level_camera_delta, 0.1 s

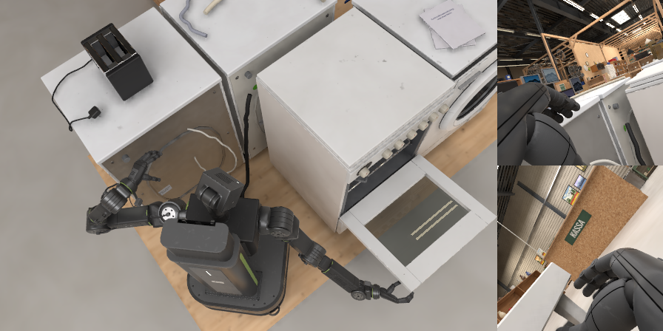R 442 1906 302, 86 -21 47, 46 -9 -88, 45, tips 13 11 105, 18 68 105, 3 68 105, -11 69 102, -23 71 92. L -498 1335 659, 57 68 46, -17 64 -75, 81, tips 13 10 103, 18 -89 104, 3 -90 105, -11 -90 102, -24 -88 86. Camera 2170, -11 89 43, 99 12 0

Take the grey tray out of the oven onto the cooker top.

R470466485489492496520t500490500i500510500m500510500r500510500l500506499 L500500500
